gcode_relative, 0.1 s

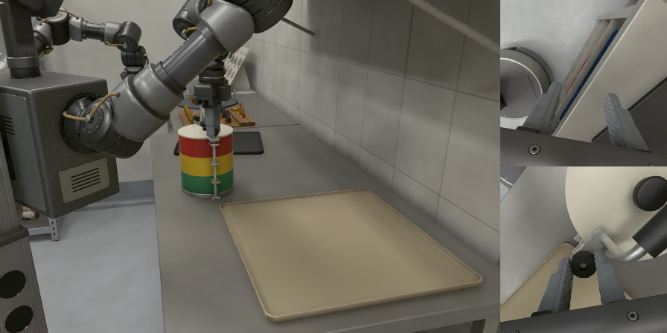R 358 -279 197, 0 0 -100, 96 29 0, 26. L 581 261 122, 1 0 -100, 91 -41 1, 49. Base. Camera -453 -963 484, 77 54 -35, 57 -82 0

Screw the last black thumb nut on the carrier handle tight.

T1 G91 G1 X0.0 Y0.0 Z0.0 A0.0 B0.0 C-11.6 S22.1
